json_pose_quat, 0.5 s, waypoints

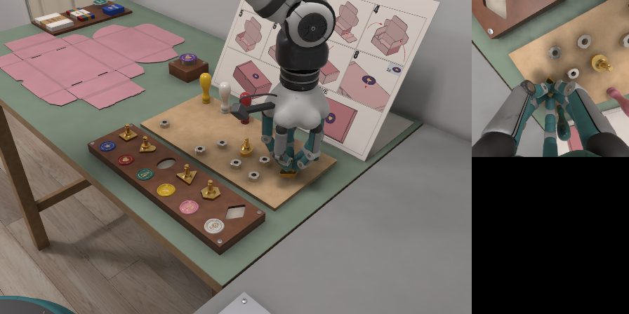R 668 -269 40, 0 0 -100, 90 43 0, 10, tips 0 -13 147, 12 -4 147, 8 11 147, -8 11 147, -13 -4 147. Camera 248 -753 527, 43 67 -61, 85 -53 1
{"arm": {"position": [0.668, -0.269, 0.040], "rotation": [0.001, -0.535, -0.845, 0.000], "gripper": 0.010, "thumb": [0.000, -0.013, 0.147], "index": [0.012, -0.004, 0.147], "middle": [0.008, 0.011, 0.147], "ring": [-0.008, 0.011, 0.147], "little": [-0.013, -0.004, 0.147]}}

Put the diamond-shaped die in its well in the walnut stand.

{"arm": {"position": [0.667, -0.269, 0.035], "rotation": [-0.001, -0.535, -0.845, -0.001], "gripper": 0.000, "thumb": [0.000, -0.006, 0.146], "index": [0.004, -0.001, 0.145], "middle": [0.003, 0.005, 0.145], "ring": [-0.003, 0.005, 0.146], "little": [-0.006, -0.002, 0.146]}}
